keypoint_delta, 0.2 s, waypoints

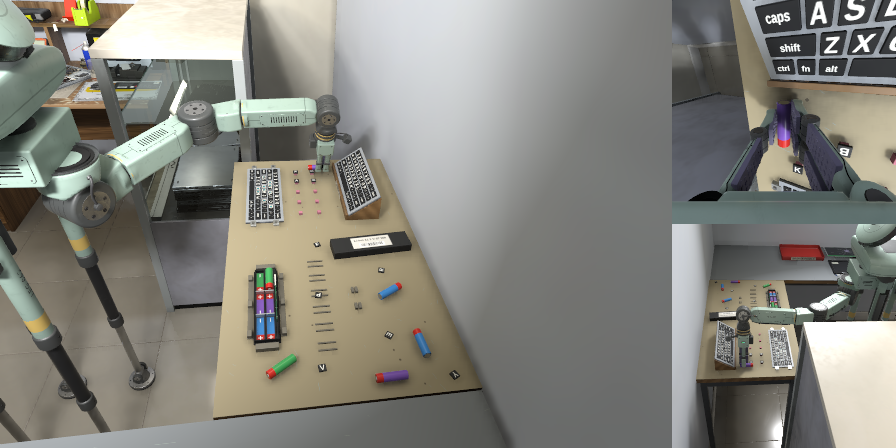R -8 725 1232, -5 93 36, 12 36 -92, 17. Base. Camera 1554, 3 62 78, 100 -6 0

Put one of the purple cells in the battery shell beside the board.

R483463477526507484520494515
